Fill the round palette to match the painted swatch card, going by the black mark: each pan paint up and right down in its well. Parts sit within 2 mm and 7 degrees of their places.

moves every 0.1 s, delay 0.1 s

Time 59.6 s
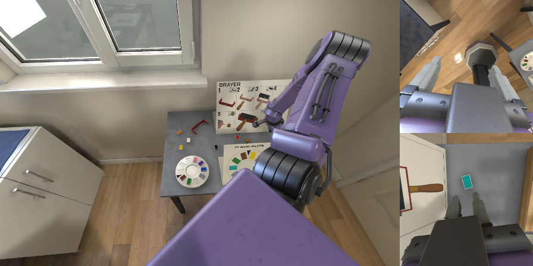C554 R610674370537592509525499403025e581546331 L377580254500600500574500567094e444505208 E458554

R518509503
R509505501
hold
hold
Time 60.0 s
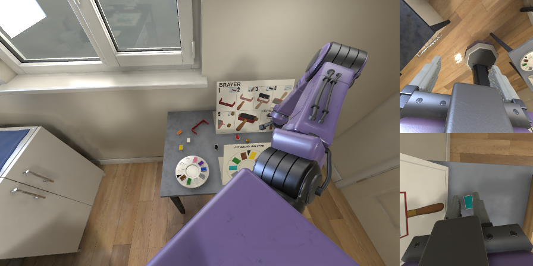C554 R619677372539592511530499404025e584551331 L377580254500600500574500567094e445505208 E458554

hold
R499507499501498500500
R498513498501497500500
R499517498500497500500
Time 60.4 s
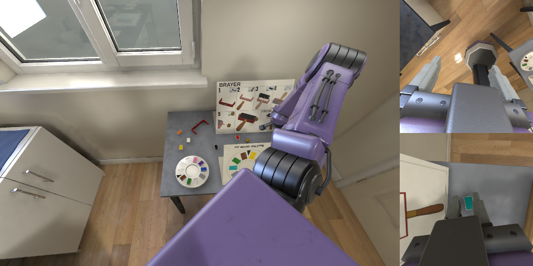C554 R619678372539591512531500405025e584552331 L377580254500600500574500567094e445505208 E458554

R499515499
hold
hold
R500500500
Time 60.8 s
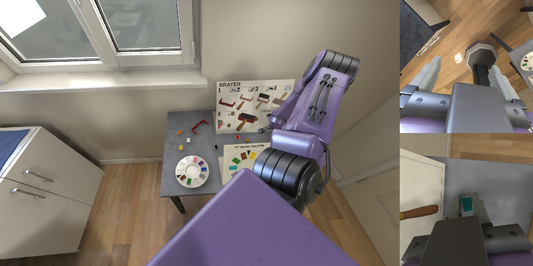C554 R619683371539591513532500405025e585556332 L377580254500600500574500567094e445505208 E458554

hold
R500500500
R500500500500500500489
hold
hold
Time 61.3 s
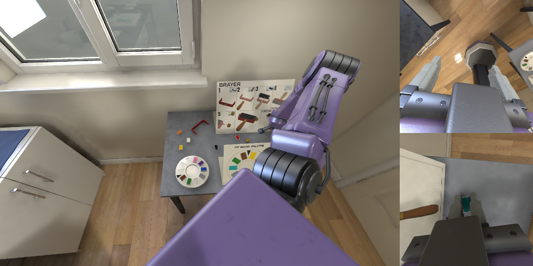C554 R619683371539591513532500405018e585556332 L377580254500600500574500567094e445505208 E458554

hold
R500499500
R500495500
R499489500
R492480499500503500500
R483474497500507500500
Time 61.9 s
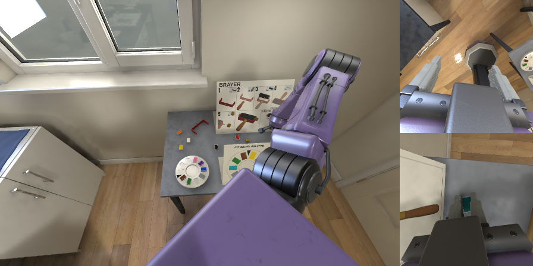C554 R619682371539591513532500405018e585555332 L377580254500600500574500567094e445505208 E458554

R469469493500513499500
R456469490500518499500
R446472488500521499500
R441477486500523499500
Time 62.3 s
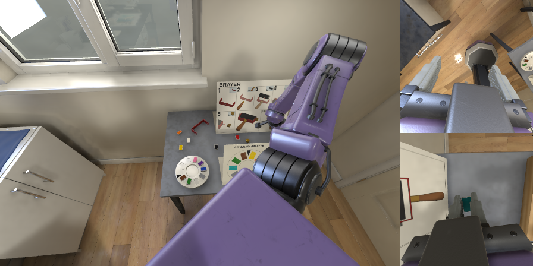C554 R610672370540591509521500402018e579545332 L377580254500600500574500567094e445505208 E458554

R438483484499523498500
R436487483499523498500e476490504
R435491482499523499500e477494506
R434494481500523499500
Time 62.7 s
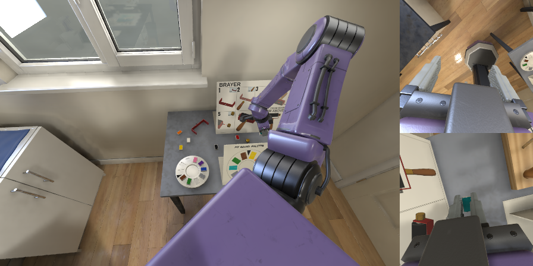C554 R590665365543590498495500400018e571539332 L377580254500600500574500567094e445505208 E458554

R434497478499523500500
R434499477499523500500
R435501475499522500500
R435502473500522500500e480507508
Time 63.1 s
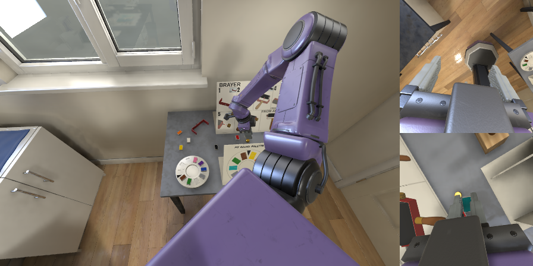C554 R568664358542590486468500405018e564539334 L377580254500600500574500567094e445505208 E458554

R436504470500521500500e479507508
R437505467500521501500e480508508
R439506464500520501500e481509508
R441507461500520502500e481510507
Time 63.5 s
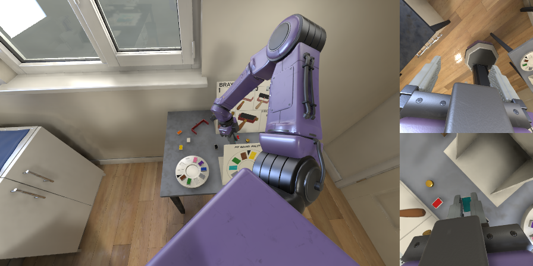C554 R546664348538589477446501416018e557541337 L377580254500600500574500567094e445505208 E458554

R444507458500520502500
R446507455500520502500
R449507452501519502500
R451508450501518501500
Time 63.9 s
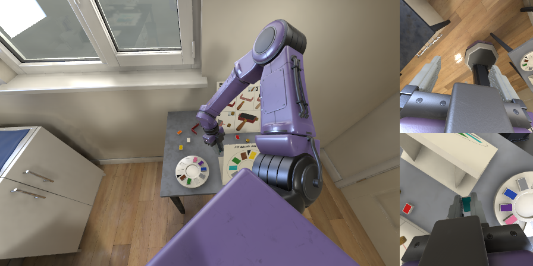C554 R527667335531590469428501430018e550544339 L377580254500600500574500567094e445505208 E458554

R454510448501518502500e472509503
R456511447501518502500
R462513450501517502500
R468515455501515502500
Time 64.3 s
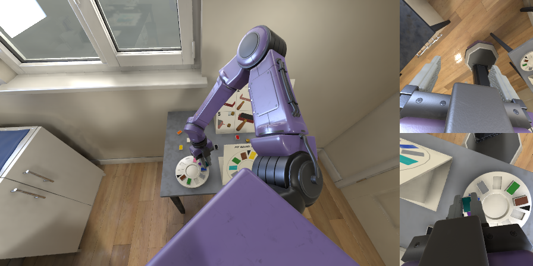C554 R511670317523591465416501446018e540547340 L377580254500600500574500567094e445505208 E458554

R477516465500511501500
R485515475500508501500
R492511487500505501500
hold
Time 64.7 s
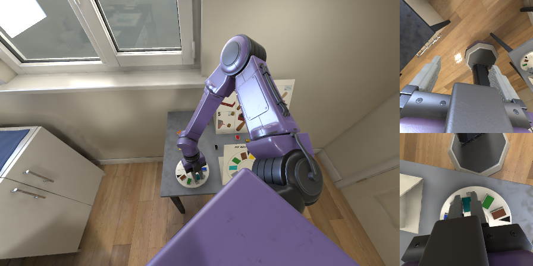C554 R502675304518591463409501459018e531552340 L377580254500600500574500567094e445505208 E458554

hold
hold
hold
R500502500
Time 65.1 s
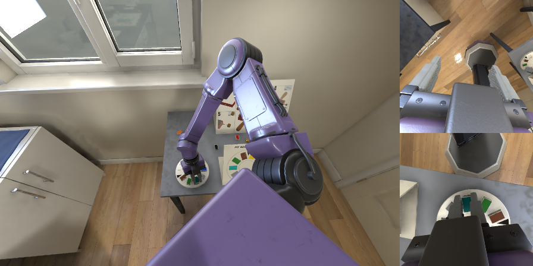C554 R502676303516591463408500461018e530553340 L377580254500600500574500567094e445505208 E458554

R500505500
R500507500
R500507500
R500507500
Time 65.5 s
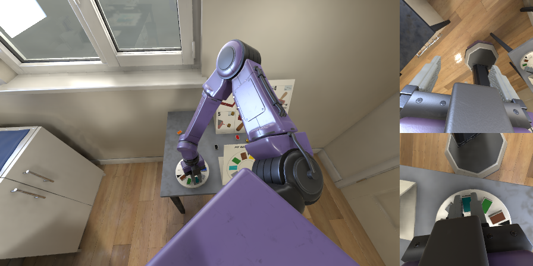C554 R502678303516591463408500461018e529554341 L377580254500600500574500567094e445505208 E458554

R500506500
R500505500
hold
hold
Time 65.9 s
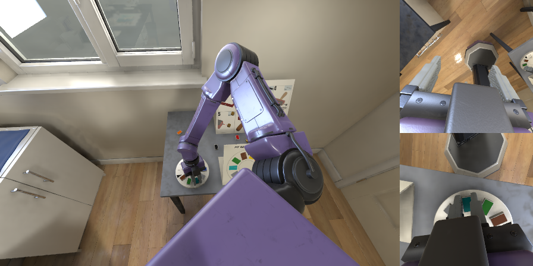C554 R502680303516591463408500461018e528556341 L377580254500600500574500567094e445505208 E458554

R500500500500500500514
R500500500500500500507
hold
R500496500
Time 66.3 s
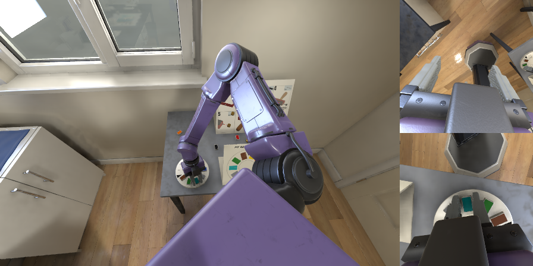C554 R502680303516591463408500461025e528556341 L377580254500600500574500567094e445505208 E458554

R500489500
R504484507501497500500
R510481518502493501500
R516481531503488502500e519477496
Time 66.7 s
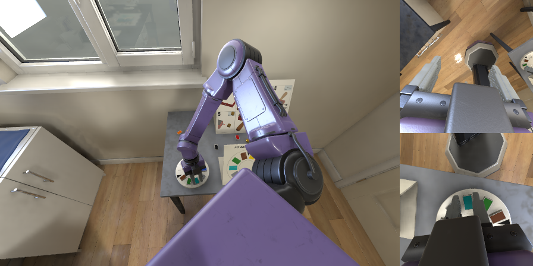C554 R502677304516592463408500460025e530554341 L377580254500600500574500567094e445505208 E458554

R521480541504484503500e523476495
R525481547505480503500e525476494
R527482550506478503500
R530485551506478503500
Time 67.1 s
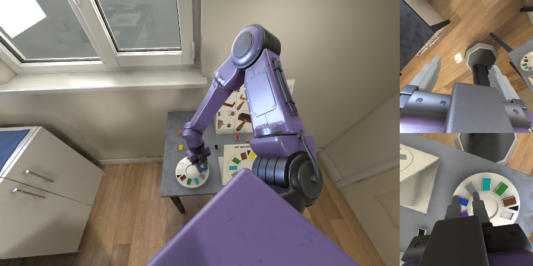C554 R509670318519594471418499443025e538546339 L377580254500600500574500567094e445505208 E458554

R531487552506478504500
R534489553505478504500
R537492553505478505500e531489493
R540496552505478505500
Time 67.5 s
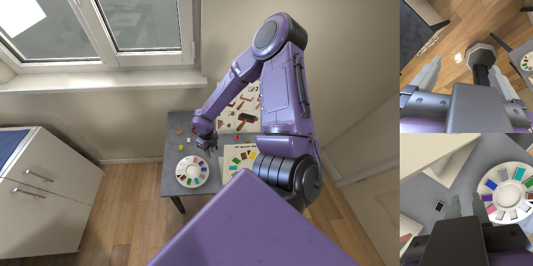C554 R520665335520596482435499424025e549540337 L377580254500600500574500567094e445505208 E458554

R542499550505478506500
R542503547505478506500
R541506543504478507500
R540510538504478507500
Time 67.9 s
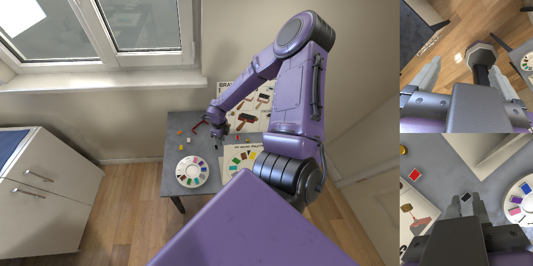C554 R533665352516598492456500410025e561539335 L377580254500600500574500567094e445505208 E458554

R539513533503478507500
R538516529503478507500
R537518525502478507500
R535519522502480507500
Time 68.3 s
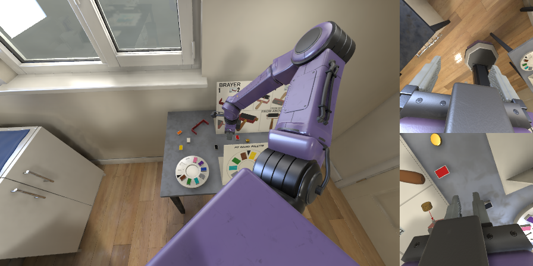C554 R546670363508600498481499402025e573543333 L377580254500600500574500567094e445505208 E458554

R534520519501482506500
R529519515501486505500
R523517511500489503500
R515511507500494502500
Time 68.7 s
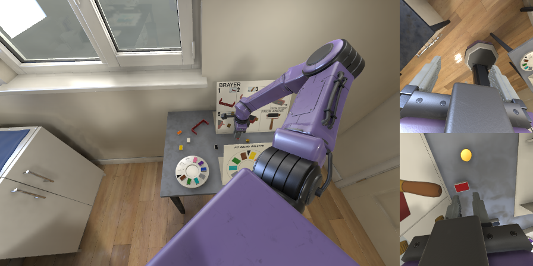C554 R557677369501600500501500400025e583551332 L377580254500600500574500567094e444505208 E458554

R507506503
hold
hold
hold
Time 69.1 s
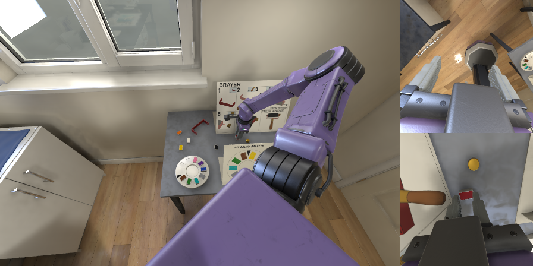C554 R560679370500600500505500400025e586554331 L377580254500600500574500567094e445505208 E458554

R500499500500500500514
hold
hold
hold
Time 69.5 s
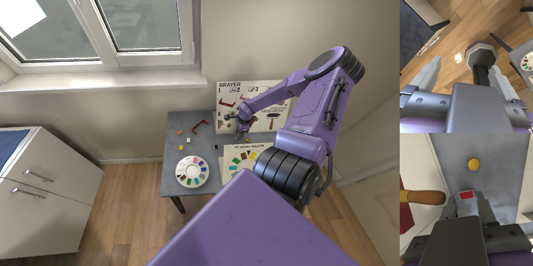C554 R560679370500600500505500400039e586554331 L377580254500600500574500567094e445505208 E458554

R500502500
R500508500
R500514500
R500516500501500500500e498512505
R500514500
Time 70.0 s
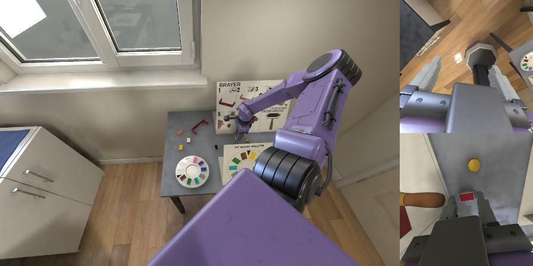C554 R560682371500600499505499400039e587556332 L377580254500600500574500567094e445505208 E458554

R500508500
hold
hold
R500500499500500500486
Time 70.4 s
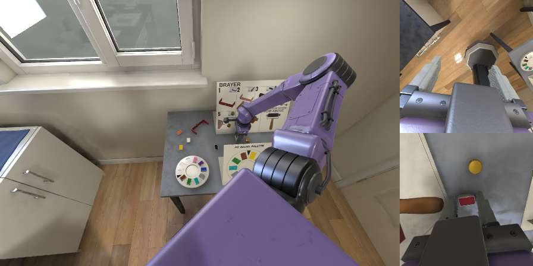C554 R560684371500600500505500400039e586559333 L377580254500600500574500567094e445505208 E458554

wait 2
R500500500
hold
R500497500
R500492500
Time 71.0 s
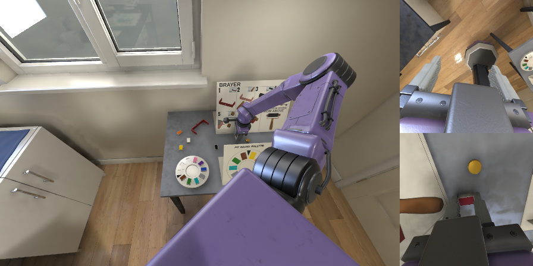C554 R560684370500600500505500400029e586559333 L377580254500600500574500567094e445505208 E458554

R498482499500499500500
R495472498
R486465492500497500500e486465495
R475463486499495500500e478460496
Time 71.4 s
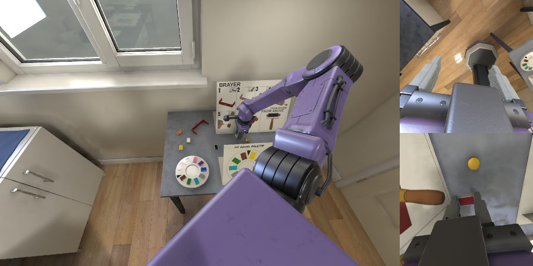C554 R559678370500600501506501400029e585554332 L377580254500600500574500567094e445505208 E458554

R462468478499494500500e473464498
R452476474499493500500
R446486470499493500500
R445492469500492500500
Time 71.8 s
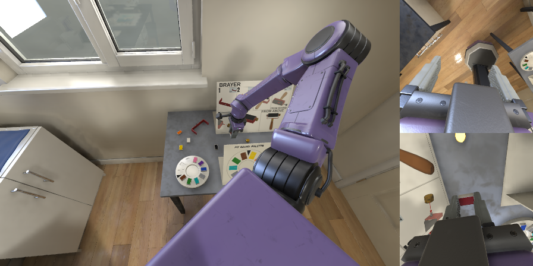C554 R547667363500600500513500401029e577542331 L377580254500600500574500567094e445505208 E458554

R444495469500492500500
R444497469500492501500
R443498469499492501500
R444500469499493501500
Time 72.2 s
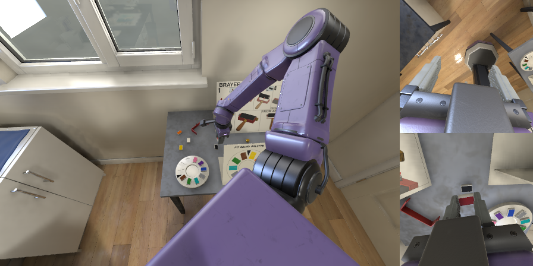C554 R528666353501600500522500402029e565538333 L377580254500600500574500567094e445505208 E458554

R444501469500493500500
R444503469500493500500
R444505469500493501500
R444509470500493501500
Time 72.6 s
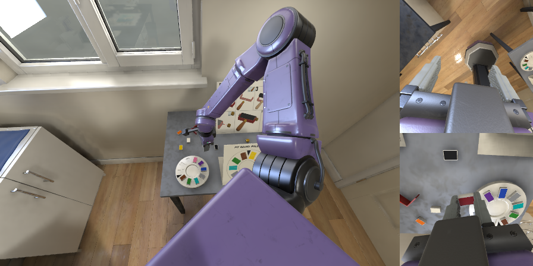C554 R509666342501600500530500405029e550538336 L377580254500600500574500567094e445505208 E458554

R450515474500493501500e451514502
R458522478500494501500e452519502
R471525485499496501500e462520502
R484525491e473518502
